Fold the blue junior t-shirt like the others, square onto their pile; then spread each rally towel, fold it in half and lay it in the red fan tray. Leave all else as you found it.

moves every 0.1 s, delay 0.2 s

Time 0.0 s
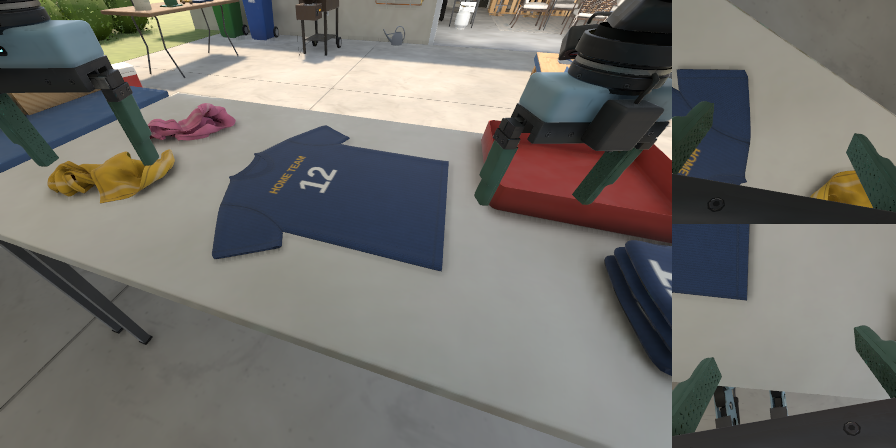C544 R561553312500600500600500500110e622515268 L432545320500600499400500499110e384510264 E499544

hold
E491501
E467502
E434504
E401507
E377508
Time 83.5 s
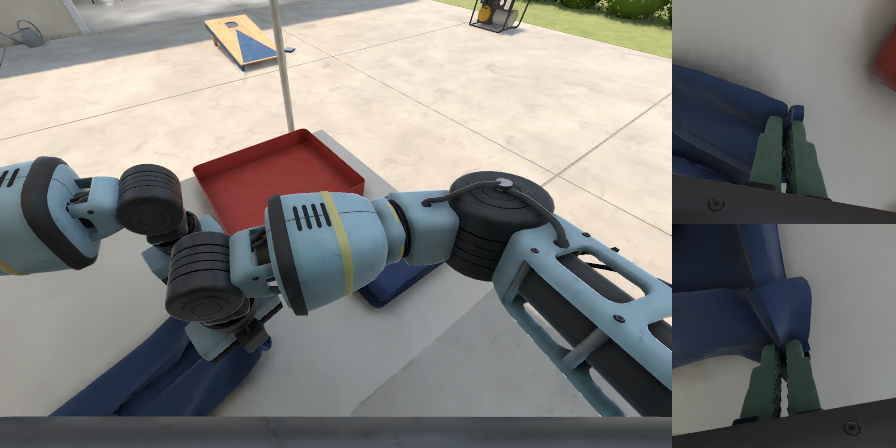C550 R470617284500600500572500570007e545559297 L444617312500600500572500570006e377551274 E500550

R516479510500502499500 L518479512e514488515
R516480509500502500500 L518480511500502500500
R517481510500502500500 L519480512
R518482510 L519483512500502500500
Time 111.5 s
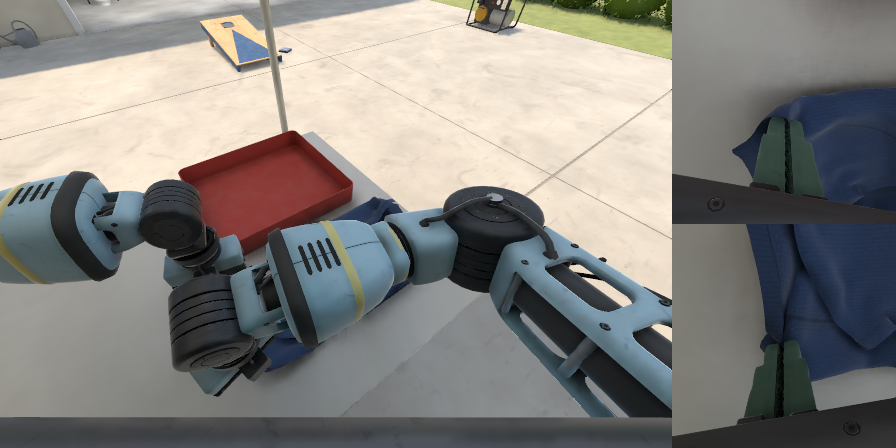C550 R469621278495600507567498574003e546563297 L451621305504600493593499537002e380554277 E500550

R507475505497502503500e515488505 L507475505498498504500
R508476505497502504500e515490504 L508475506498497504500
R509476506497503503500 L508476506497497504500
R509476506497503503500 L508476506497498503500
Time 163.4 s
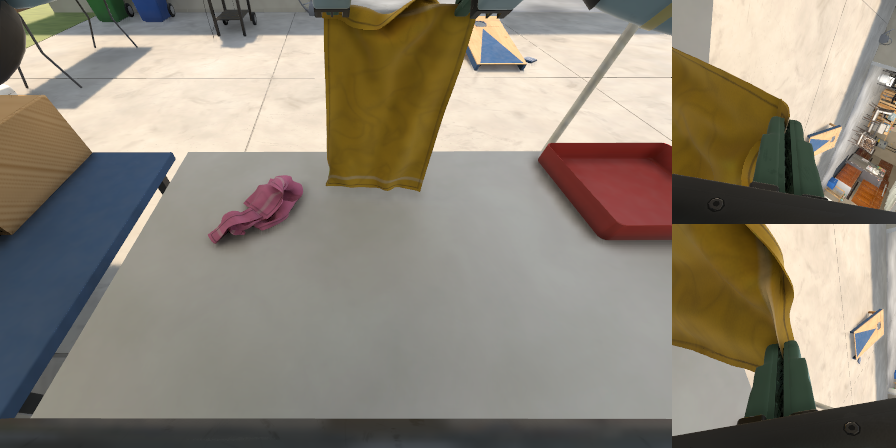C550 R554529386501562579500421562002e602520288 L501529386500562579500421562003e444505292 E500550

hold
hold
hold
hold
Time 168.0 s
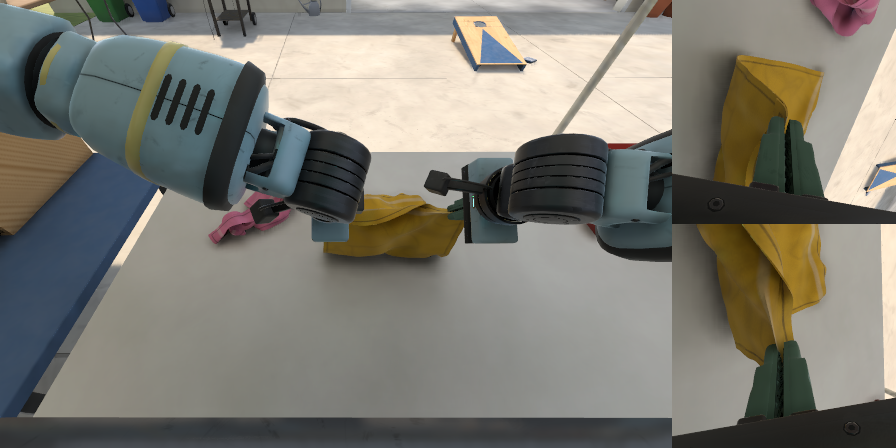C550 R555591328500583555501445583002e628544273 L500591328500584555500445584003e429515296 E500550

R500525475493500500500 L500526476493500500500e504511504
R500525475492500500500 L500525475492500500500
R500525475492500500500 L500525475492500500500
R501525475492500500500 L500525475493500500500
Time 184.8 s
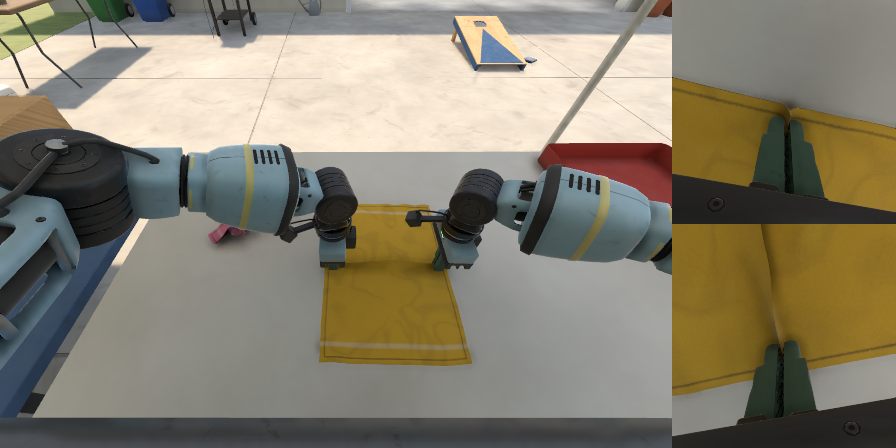C550 R560632327500600500502500600003e618559280 L500632328500600500502500600003e434548301 E500550

R500472501502499500500 L500472500502500500500
R500470501504500500500 L500470501504500500500e495477499
R501469501505500500500 L500469501505500500500
R501468502506500500500 L500468501505500500500
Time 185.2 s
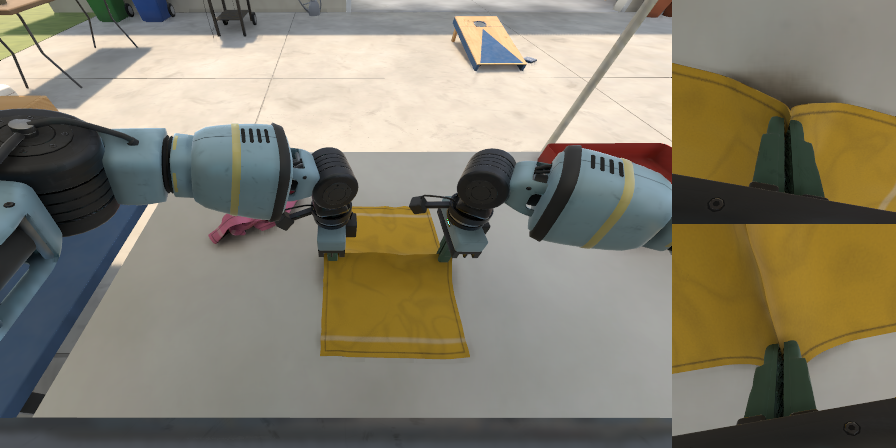C550 R560623327500600500501500600003e620555279 L500623328500600501501499600003e432543302 E500550

R500468502505499500500e505484497 L500468501505500500500
R500468502505499500500e505483497 L500468501505499500500
R500469501505500500500 L500469501505499500500
R500469501505500500500 L500469500505500501500
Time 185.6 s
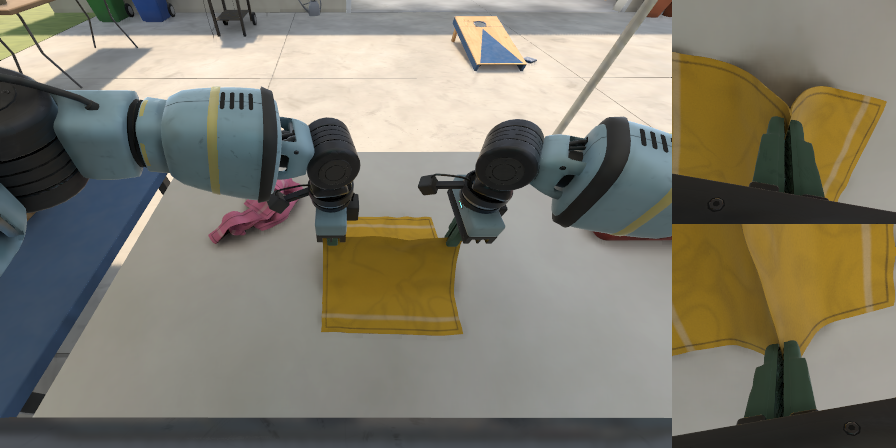C550 R560608328500600509501491600003e622549278 L500608329500600509502491600003e429533301 E500550

R500469502505499500500 L500469501505500501500
R501471503506499500500 L500470501506500500500e498480495
R500471504507500500500 L500471503507500500500e497479494
R500471506509500500500 L500471506509500500500e497481494
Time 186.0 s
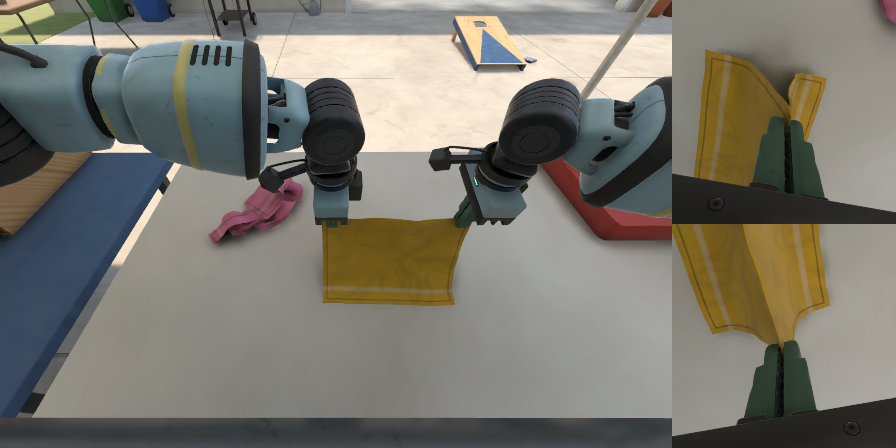C550 R560596329500599516500484599003e624543276 L500596329500599516501484599003e428525299 E500550

R500472510510500500500 L500472510510499500500e499482494
R500471514511500500500 L500471513510500500500
R500472518511500500500 L500472517511500500500
R499473520510500500500 L500473520511500500500
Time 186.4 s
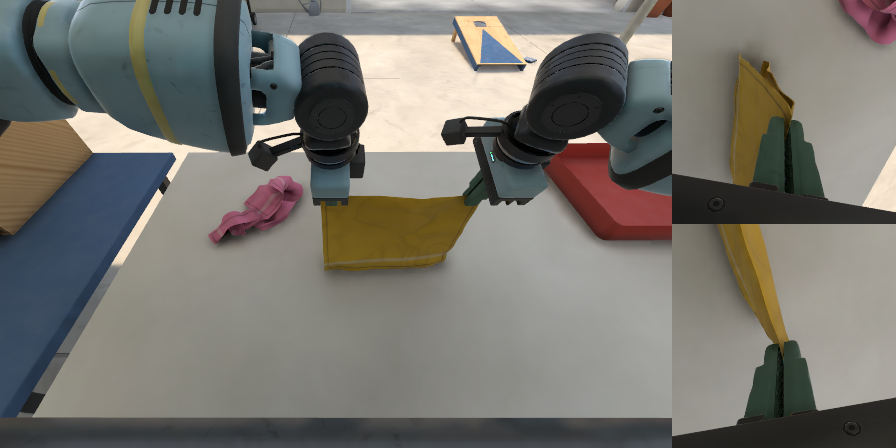C550 R560582332500596529500471596003e625538275 L500582332500596529500471596003e427517297 E500550

R499475521510500500500 L500474522510500500500
R499477520509500500500 L500477521509500500500
R500481517508500500500 L500482517508500500500
R500486514506500500500 L500486513506500500500
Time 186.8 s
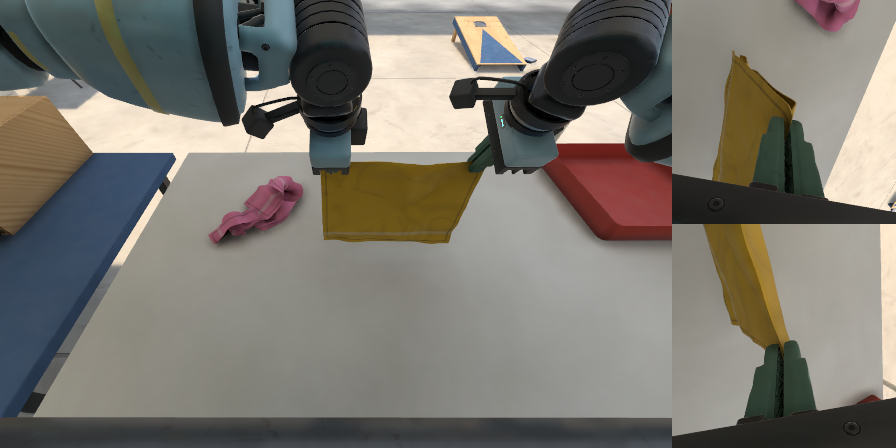C550 R560570340500590544500456590003e624535276 L500570340500590544500456590003e427511295 E500550

R500491510504500500500 L500490510504500500500e502493497
R500494506503500500500e499495500 L500493507503500500500
R500497503
hold
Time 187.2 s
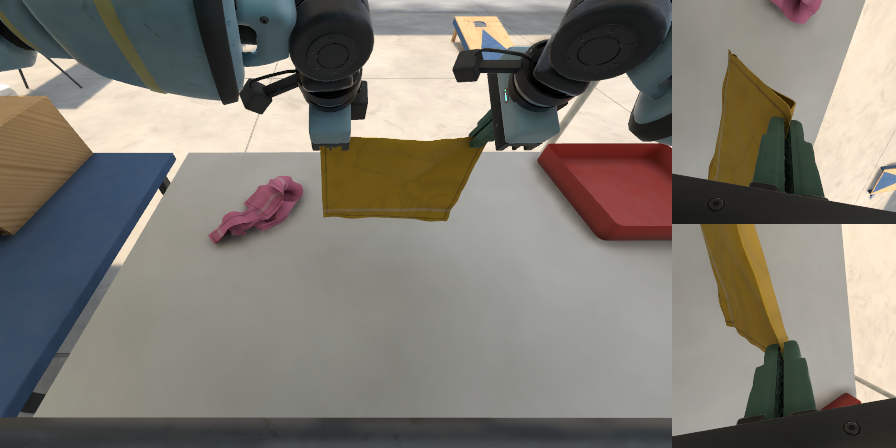C550 R560564346500586551500449586003e623533277 L500563346500586552500448586003e428509293 E500550

R500500500
hold
hold
hold
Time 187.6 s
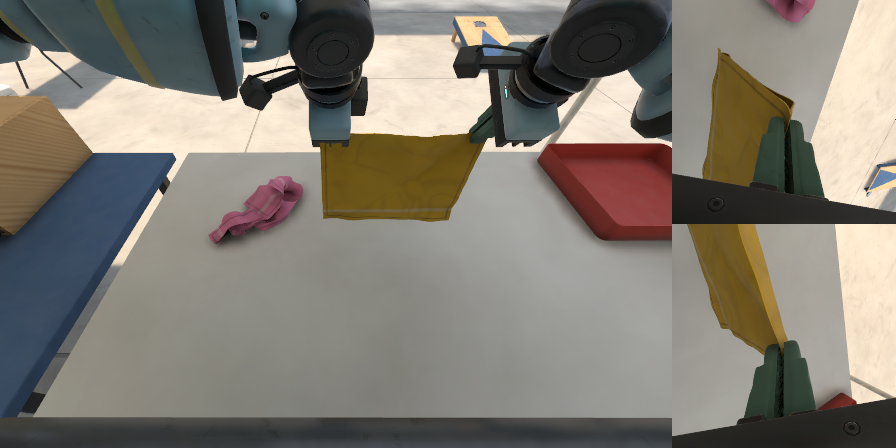C550 R560563347500585553500447585003e623532277 L500563347500585553500447585003e428508293 E500550

hold
hold
hold
hold
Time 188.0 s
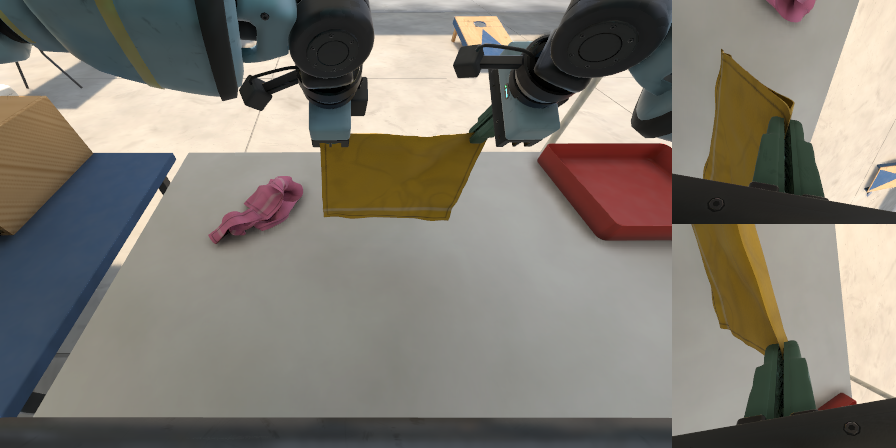C550 R560563347500585553500447585003e623532277 L500563347500585553500447585003e428508293 E500550

hold
hold
hold
hold
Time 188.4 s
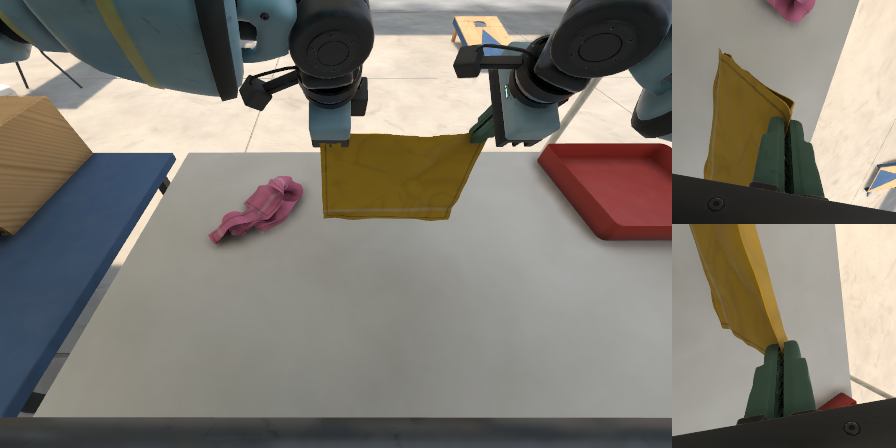C550 R560563347500585553500447585003e623532277 L500563347500585553500447585003e428508293 E500550

hold
hold
hold
hold
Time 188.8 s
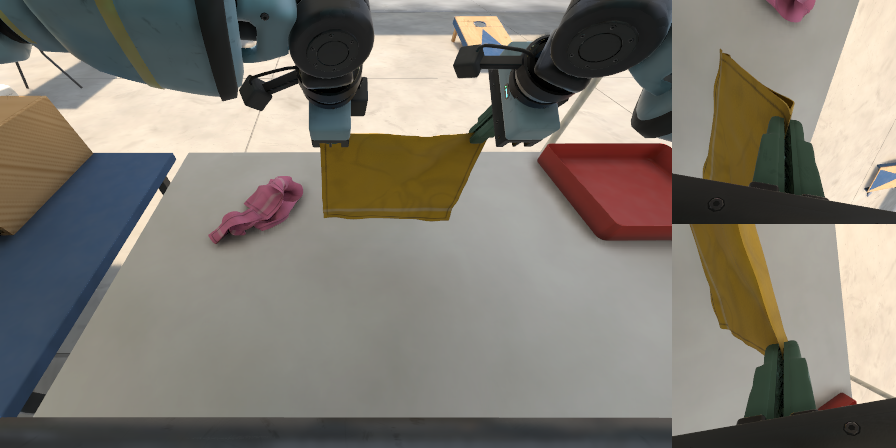C550 R560563347500585553500447585003e623532277 L500563347500585553500447585003e428508293 E500550

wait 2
B500498500
B500495500
B501493499
B501491499
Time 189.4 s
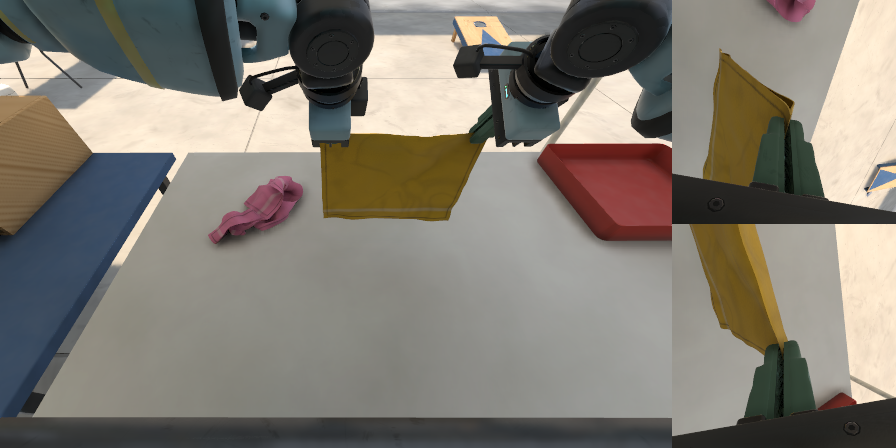C550 R560563347500585553500447585003e623532276 L500563347500585553500447585003e428508293 E500550

B501489499
B501487499
L501499500 B501485499
B501483499
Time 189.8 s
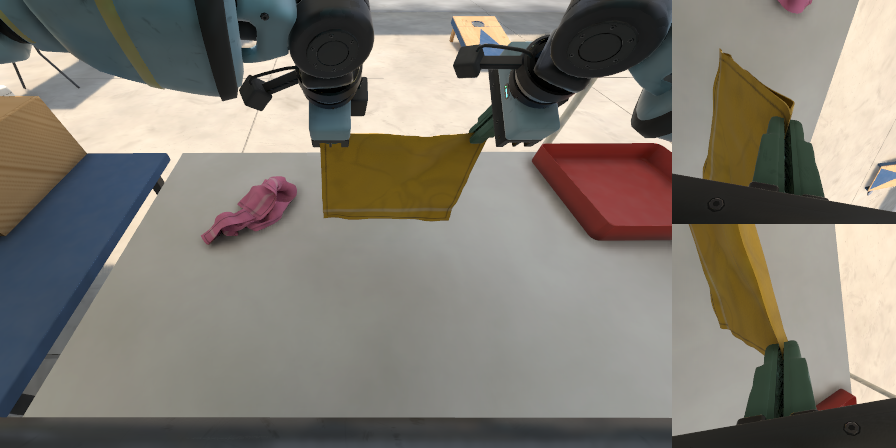C550 R560563347500585553500447585003e623532276 L500563347500585553500447585003e428508293 E500550

B501481498
B502479498
B502477498
B502475498
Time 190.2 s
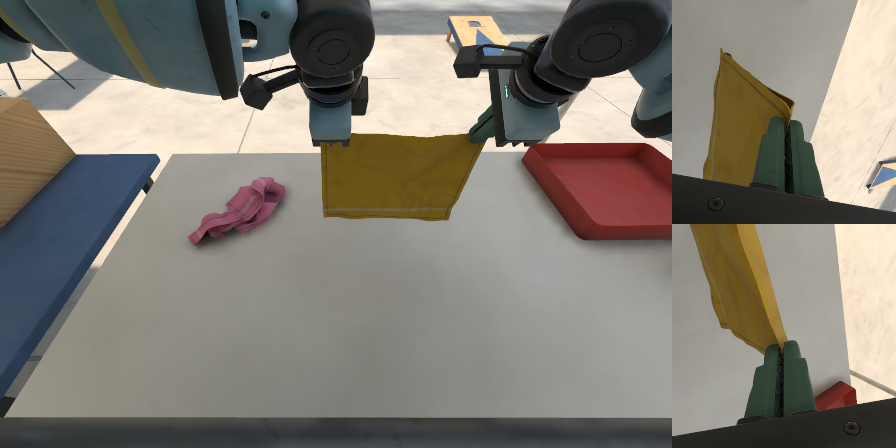C550 R560563347500585553500447585003e622532277 L501563347500585553500447585003e427508293 E500550

B502474498
B502472498
B502470498
B502469497
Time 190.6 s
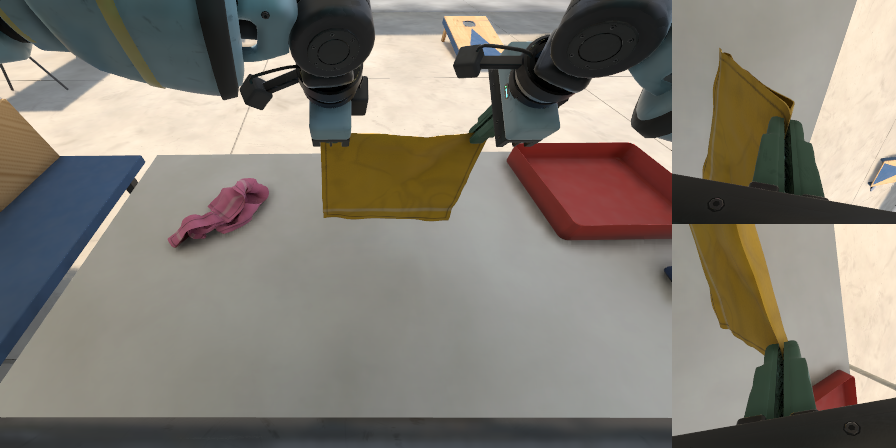C550 R560563347500585553500447585003e621532277 L501563347500585553500447585003e427508293 E500550

B503468497
B503466497
B503465497
B502464497
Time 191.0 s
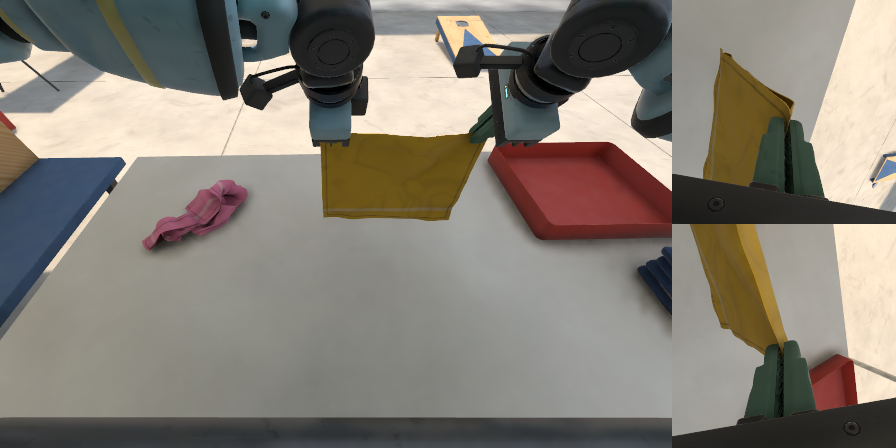C550 R560563347500585553500447585003e621532277 L501563347500585553500447585003e426508293 E500550

B502463497
B503462497
B503462497
B503461497
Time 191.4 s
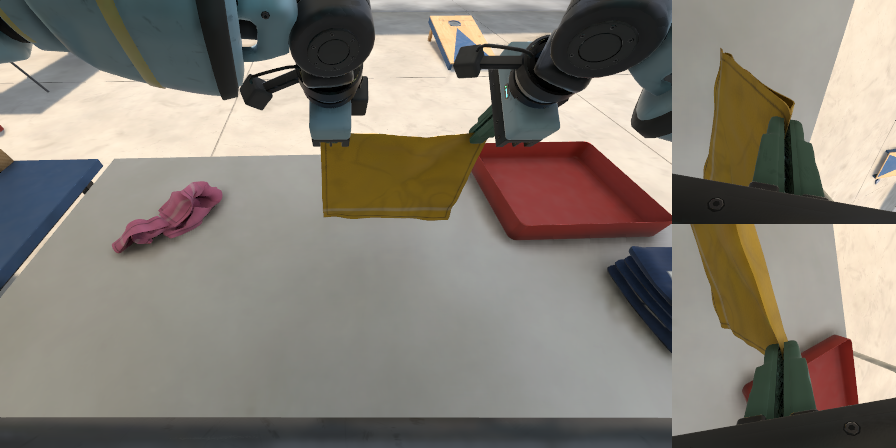C550 R560563347500585553500447585003e621532277 L501563347500585553500447585003e426508293 E500550

B503460497
B503460497
B503460497
B503459496
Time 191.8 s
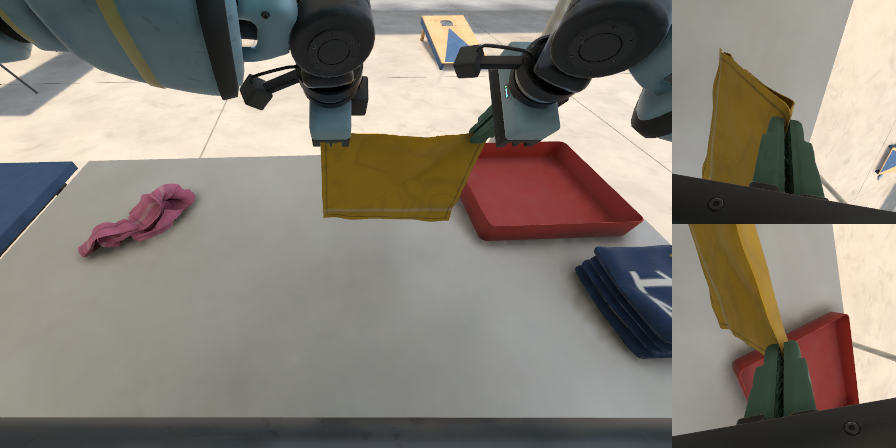C550 R560563347500585553500447585003e621532277 L501563347500585553500447585003e426508293 E500550

B503459496
B503459497
B503459497
B503459497
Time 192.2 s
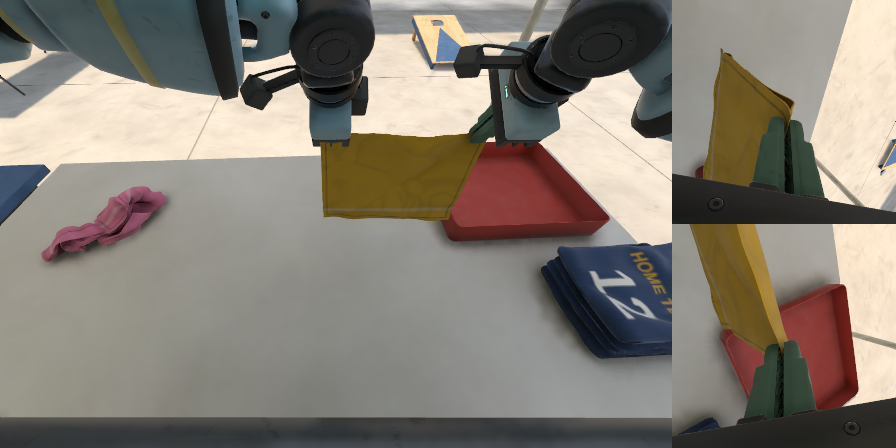C550 R560563347500585553500447585003e621532276 L500563347500585553500447585003e426508293 E500550

B503460497
B503461497
B503461496
B503462496
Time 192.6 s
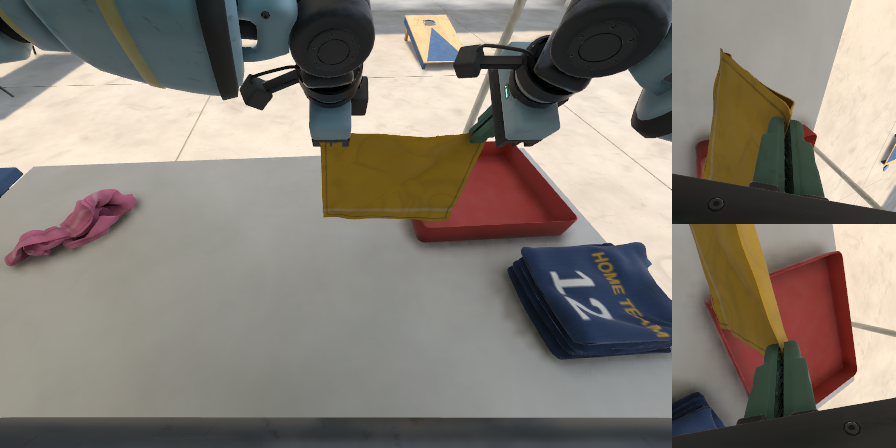C550 R560563347500585553500447585003e621532277 L500563347500585553500447585003e426508293 E500550

B503463497
B503463497
B503464497
B503466497
